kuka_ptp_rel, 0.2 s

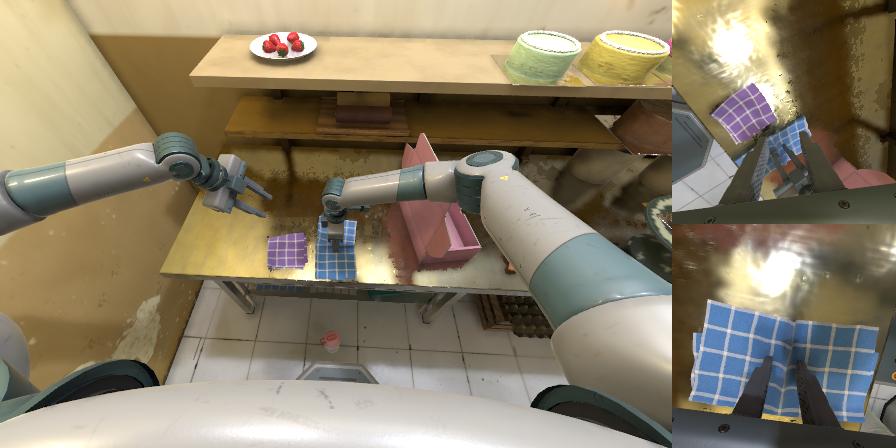R joints 73 7 -111 79 76 -64 -13, 574 27 14, 0 0 -100, -100 -2 0, 33. L joints 67 61 -79 121 -109 61 136, 567 233 222, 29 -36 -89, 91 -19 38, 44. Torso joints 867. Base. Head 3 54. Camera 129 6 762, 58 3 -81, 5 -100 0

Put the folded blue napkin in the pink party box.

R: PTP_REL {A1 0.02, A2 -0.02, A3 -0.05, A4 0.04, A5 -0.04, A6 -0.10, A7 0.10}
R: GRIP(39.9)
L: PTP_REL {A1 -1.85, A2 -2.56, A3 -0.19, A4 -3.03, A5 1.65, A6 -1.32, A7 0.53}
